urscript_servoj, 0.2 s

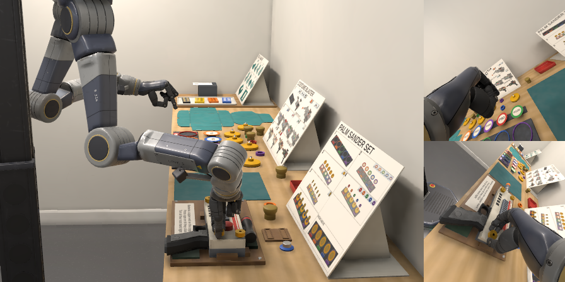R joints 69 23 -25 67 43 -105 -114, 344 -410 65, 1 -1 -100, 30 95 0, 17, tips 16 30 124, 24 61 125, 5 63 125, -10 42 56, -22 41 51. L joints 21 -21 20 112 80 -56 -78, 409 276 220, 62 -16 -76, -74 20 -64, 0, tips 21 -44 80, 17 -48 124, 6 -44 74, -10 -40 66, -22 -39 59. Torso joints 797. Base. Camera -38 -1517 614, 30 91 -27, 95 -31 1
servoj([1.2031, 0.4074, -0.4446, 1.1699, 0.7521, -1.8249, -1.9961]) # right
rq_move(211) # right
set_thumb([0.016, 0.030, 0.124]) # right
set_index([0.024, 0.061, 0.125]) # right
set_middle([0.005, 0.063, 0.125]) # right
set_ring([-0.010, 0.042, 0.056]) # right
set_little([-0.022, 0.041, 0.051]) # right
servoj([0.3620, -0.3624, 0.3544, 1.9601, 1.3920, -0.9812, -1.3640]) # left
rq_move(255) # left
set_thumb([0.021, -0.044, 0.080]) # left
set_index([0.017, -0.048, 0.124]) # left
set_middle([0.006, -0.044, 0.074]) # left
set_ring([-0.010, -0.040, 0.066]) # left
set_little([-0.022, -0.039, 0.059]) # left
set_torso([0.797])
set_base([0.000, 0.000, 0.0000])

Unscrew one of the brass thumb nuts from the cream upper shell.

servoj([1.2070, 0.3941, -0.4230, 1.1856, 0.7542, -1.8217, -1.9705]) # right
rq_move(202) # right
set_thumb([0.016, 0.028, 0.124]) # right
set_index([0.024, 0.064, 0.125]) # right
set_middle([0.005, 0.066, 0.125]) # right
set_ring([-0.010, 0.041, 0.056]) # right
servoj([0.3636, -0.3650, 0.3570, 1.9617, 1.3957, -0.9839, -1.3665]) # left
set_thumb([0.021, -0.044, 0.081]) # left
set_index([0.017, -0.048, 0.125]) # left
set_middle([0.006, -0.044, 0.075]) # left
set_little([-0.022, -0.039, 0.060]) # left
set_base([0.000, 0.000, 0.0001])
